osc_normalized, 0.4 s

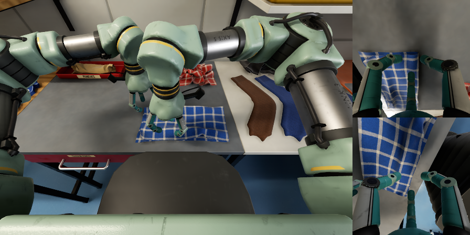R 340 23 858, 2 0 -100, -98 20 -2, 49, tips 0 -33 146, 28 16 147, -28 16 147. L 469 125 829, 0 0 -100, 89 46 0, 44, tips 0 30 146, 26 -15 147, -26 -15 147. Base. Head 0 52. Camera 101 1 1207, 62 0 -79, 0 -100 0

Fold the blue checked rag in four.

[0.011, 0.258, -0.040, -0.004, -0.012, 0.072, 0.33, 0.000, 0.009, -0.003, -0.006, -0.002, -0.001, 0.006, 0.000, -0.001, 0.000, -0.015, -0.001, -0.001, 0.002, 0.022, 0.38, 0.000, 0.000, 0.000, 0.000, 0.000, 0.000, 0.000, 0.000, 0.000, 0.000, 0.000, 0.000, 0.000, 0.000]
